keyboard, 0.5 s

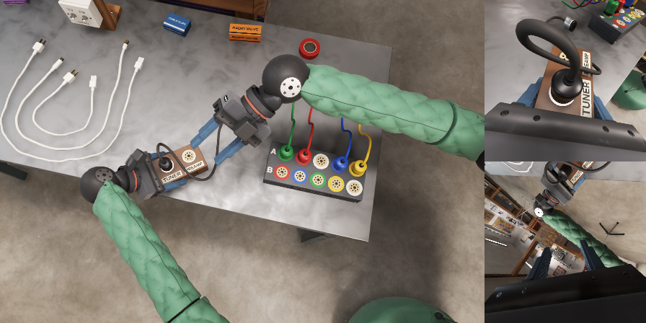R -64 697 221, -71 49 -51, 68 66 -32, 56. L -173 942 247, 72 60 35, 44 0 -90, 75. Camera 967, 1 96 27, 100 -1 0

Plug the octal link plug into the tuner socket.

R> d1 r1 L> a1 f6 s1 x10
